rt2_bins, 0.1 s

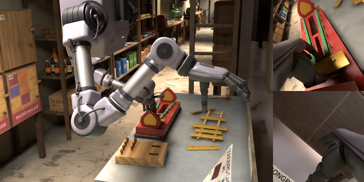R 522 -326 439, 36 1 -93, 92 14 36, 96, tips 15 -12 123, 26 105 124, 5 106 125, -16 106 122, -40 102 103. L 121 370 85, 3 -11 -99, 15 -98 12, 21, tips 16 -22 124, 23 -70 125, 5 -45 63, -12 -43 56, -28 -40 51. Base. Camera 551 -1191 728, -30 91 -29, 95 31 -3

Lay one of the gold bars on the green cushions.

0 128 128 128 128 128 128 0 128 128 128 128 128 128 128 128 128 128 128 128 128 128 128 128 128 128 128 128 128 242 128 128 128 128 128 128 128 128 128 128 128 128 128 128 128 128 128 128
